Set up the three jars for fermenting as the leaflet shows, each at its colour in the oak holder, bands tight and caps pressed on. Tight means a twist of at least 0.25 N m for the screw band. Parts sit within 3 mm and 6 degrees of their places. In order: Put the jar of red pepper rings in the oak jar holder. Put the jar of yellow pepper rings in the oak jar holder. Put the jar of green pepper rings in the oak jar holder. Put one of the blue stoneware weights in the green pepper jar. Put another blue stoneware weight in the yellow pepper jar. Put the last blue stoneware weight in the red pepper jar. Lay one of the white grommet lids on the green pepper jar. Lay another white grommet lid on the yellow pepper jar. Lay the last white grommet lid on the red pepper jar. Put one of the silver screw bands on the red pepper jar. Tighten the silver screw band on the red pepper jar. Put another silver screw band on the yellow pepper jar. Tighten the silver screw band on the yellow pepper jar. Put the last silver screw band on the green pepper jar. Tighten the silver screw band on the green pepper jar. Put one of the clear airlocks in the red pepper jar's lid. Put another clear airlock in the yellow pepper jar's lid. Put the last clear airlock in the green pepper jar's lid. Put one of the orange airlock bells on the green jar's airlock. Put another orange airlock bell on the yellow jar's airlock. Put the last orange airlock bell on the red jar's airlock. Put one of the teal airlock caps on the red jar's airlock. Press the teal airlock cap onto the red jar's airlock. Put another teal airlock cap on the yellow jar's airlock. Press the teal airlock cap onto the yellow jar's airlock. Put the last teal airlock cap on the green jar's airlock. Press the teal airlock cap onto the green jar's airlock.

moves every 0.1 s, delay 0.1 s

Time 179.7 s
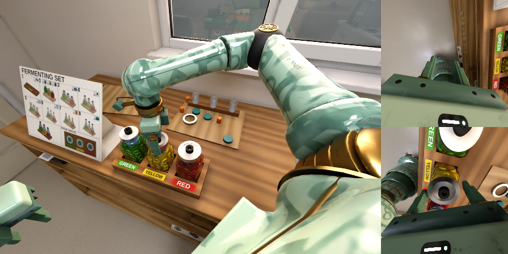C545 R468595329500600500477500597084e538529346 L414590269487598512571501571040e377513209 E460545

R500500499500443500500
R500500500500443500500
R500499500500442500500
R501499500500442501500
R501500499500442501500
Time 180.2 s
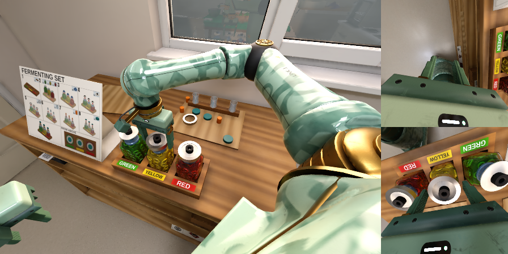C545 R468595329501600500404500527084e538537347 L414590269487598512571501571040e377513209 E460545

R501500499500443500500
R500500499500443500500
R500500500500442500500
R501500500500442500500
R501500500499443500500
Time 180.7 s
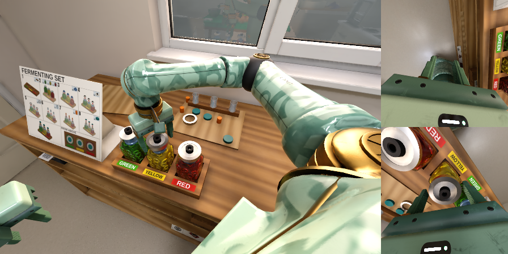C545 R468595329500600500430500428084e538544346 L414590269487598512571501571040e377514209 E460545

R500500499499444500500
R500500499500461500500
R500499500500484501500
R500499500
hold
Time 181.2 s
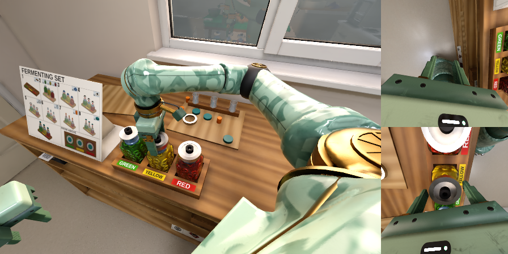C545 R468595329500600500490500401084e538550346 L414590269487598512571501571040e377514209 E460545

hold
hold
R500500500500500500474
hold
hold
R501499499
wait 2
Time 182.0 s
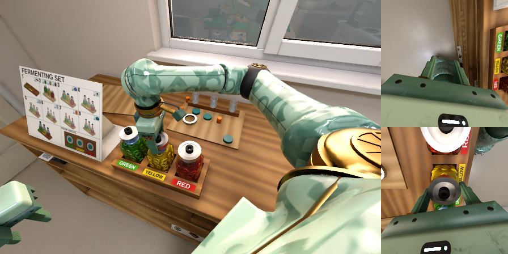C545 R468595329500600500489500401070e538550346 L414590269487598512571501571040e377514209 E460545

hold
hold
R501499500500509499500
R501499500500530499500
R501499500501548499500
R501500500501555500500
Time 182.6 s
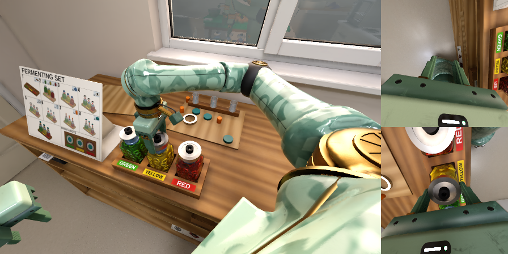C545 R468595329500600500462500408070e538549346 L414590269487598512571501571040e377513209 E460545

R501499500501556500500
R501499501500556499500
R501499501500556499500
R501499501501556499500
R501500501501556499500
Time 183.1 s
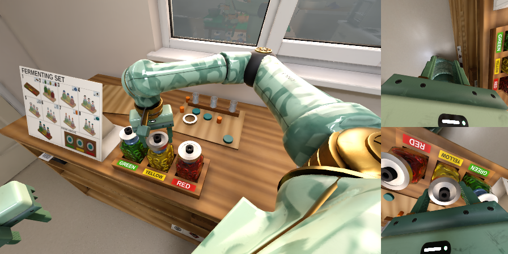C545 R468595328500600500401499485070e539541347 L414590269487598512571501571040e377514209 E460545

R501500501501556499500
R501499501501556499500
R501499501500556499500
R501500501500556499500
R501500500500556499500
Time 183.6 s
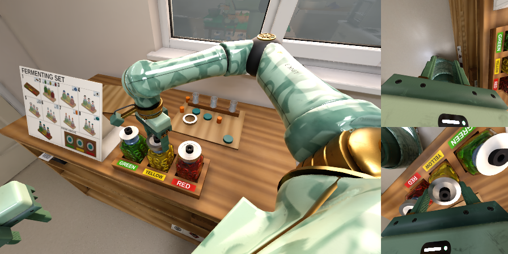C545 R468595329500600500436500577070e538533346 L414590269487598512571501571040e377514209 E460545

R501500500500556499500
R501500500500556499500
R501500500500556499500
R501500500500556499500
R501499501500557499500
